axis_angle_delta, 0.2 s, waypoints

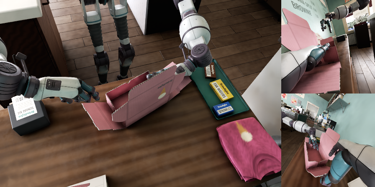R 661 -319 181, -2 33 -94, 43 85 29, 57, tips 22 5 153, 21 110 155, 9 54 92. L 614 26 -12, -10 -49 -86, -38 82 -42, 36, tips 74 -128 91, 37 -177 119, 6 -190 125. Base. Camera 1097 -327 835, -48 26 -84, 42 91 4

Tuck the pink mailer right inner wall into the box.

right position: 0.1 -0.9 -0.9; rotation: 0.57 0.17 -0.80 3.7; gripper: 4.3; thumb: 0.0 1.0 0.0; index: 0.0 -1.0 0.0; middle: 0.0 0.0 -0.1
left position: 0.0 0.1 -0.8; rotation: 0.40 0.91 0.14 1.7; gripper: 3.4; thumb: -0.3 0.0 0.2; index: 0.0 0.0 0.0; middle: -0.2 0.2 0.3
base: 0.0 0.0 0.0
